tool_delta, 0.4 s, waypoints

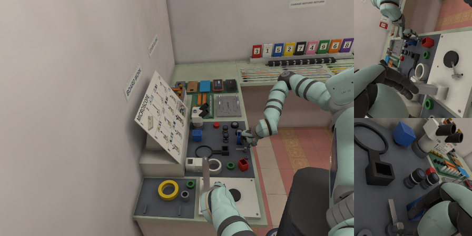R 246 829 784, 0 100 0, -53 0 85, 12, tips 13 22 104, 13 57 105, 5 36 62. L 35 678 405, -32 93 18, -42 3 -91, 40, tips 13 -13 104, 17 -66 106, 4 -66 105. Base. Camera 1681, -8 62 78, 99 12 0

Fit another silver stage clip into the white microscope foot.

R501500520499500503492t500505500i500493500m500500500 L500500500500500500499t500500501i500500500m500500500 B500500500
